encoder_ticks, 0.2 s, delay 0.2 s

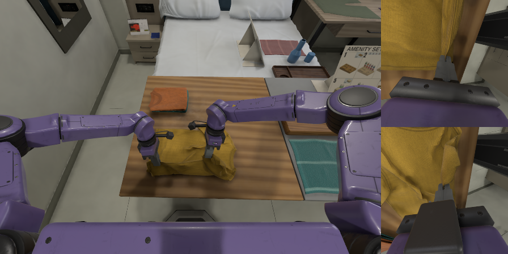R joints 95 27 57 97 96 73 -55, 397 -75 90, -36 13 -93, -93 -4 35, 3. L joints 85 44 63 105 79 77 -57, 373 146 59, -33 -14 -93, -94 2 33, 2. Torso joints 814. Base. Head 0 57. Camera 120 0 737, 54 0 -84, 0 -100 0
3129,2357,2691,3156,3138,2876,1421,3,3011,2551,2770,3247,2947,2920,1404,2,814,0,0,2048,2047,2700

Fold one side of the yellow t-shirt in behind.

3051,2227,2672,2908,3189,3026,1188,2,2983,2448,2762,3080,3024,3020,1279,1,814,0,0,2048,2047,2699
